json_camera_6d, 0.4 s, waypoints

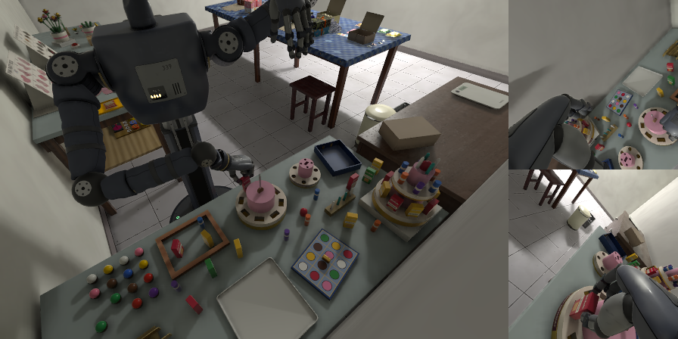R -35 33 849, 20 72 67, 77 -54 35, 14, tips 15 27 124, 15 69 125, 6 44 64, -10 42 56, -22 41 51. L 74 -315 593, 5 69 73, -38 -66 65, 96, tips 15 12 123, 21 -106 124, 4 -106 125, -13 -107 122, -28 -104 102. Base. Camera 740, -5 -69 -73
{"right": {"position": [-0.035, 0.033, 0.849], "rotation": [-0.609, -0.447, 0.655, 0.768, -0.537, 0.348], "gripper": 0.014, "thumb": [0.015, 0.027, 0.124], "index": [0.015, 0.069, 0.125], "middle": [0.006, 0.044, 0.064], "ring": [-0.010, 0.042, 0.056], "little": [-0.022, 0.041, 0.051]}, "left": {"position": [0.074, -0.315, 0.593], "rotation": [-0.925, 0.305, -0.224, -0.376, -0.661, 0.650], "gripper": 0.096, "thumb": [0.015, 0.012, 0.123], "index": [0.021, -0.106, 0.124], "middle": [0.004, -0.106, 0.125], "ring": [-0.013, -0.107, 0.122], "little": [-0.028, -0.104, 0.102]}, "base": [0.000, 0.000, 0.000]}

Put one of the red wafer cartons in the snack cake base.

{"right": {"position": [-0.025, 0.041, 0.852], "rotation": [-0.631, -0.534, 0.563, 0.773, -0.496, 0.396], "gripper": 0.000, "thumb": [0.016, 0.041, 0.121], "index": [0.017, 0.055, 0.122], "middle": [0.006, 0.044, 0.064], "ring": [-0.010, 0.042, 0.056], "little": [-0.021, 0.041, 0.051]}, "left": {"position": [0.074, -0.315, 0.593], "rotation": [-0.925, 0.306, -0.224, -0.376, -0.661, 0.650], "gripper": 0.096, "thumb": [0.015, 0.012, 0.123], "index": [0.021, -0.106, 0.124], "middle": [0.004, -0.106, 0.125], "ring": [-0.013, -0.107, 0.122], "little": [-0.028, -0.104, 0.102]}, "base": [0.000, 0.000, 0.000]}
